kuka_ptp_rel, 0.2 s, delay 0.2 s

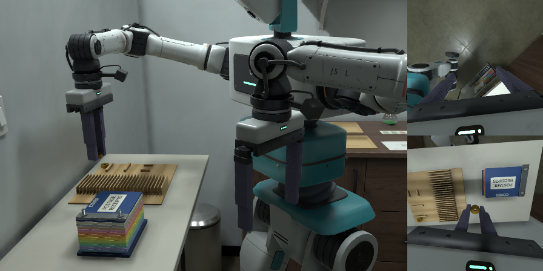R joints 108 34 -100 88 105 -91 -81, 503 -175 167, -1 0 -100, 73 69 -1, 25. L joints 119 73 -103 132 106 -96 -16, 321 290 164, 0 0 -100, 96 28 0, 122. Torso joints 375. Base. Camera 732 829 505, -45 -85 -29, -88 48 -3

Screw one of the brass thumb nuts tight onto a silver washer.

R: PTP_REL {A1 -1.77, A2 -7.24, A3 0.95, A4 -7.79, A5 -0.83, A6 -0.34, A7 -17.54}
R: GRIP(20.8)
L: PTP_REL {A1 0.13, A2 -0.01, A3 0.10, A4 -0.12, A5 0.19, A6 -0.16, A7 -0.07}
SET_torso({t1 -1.4})
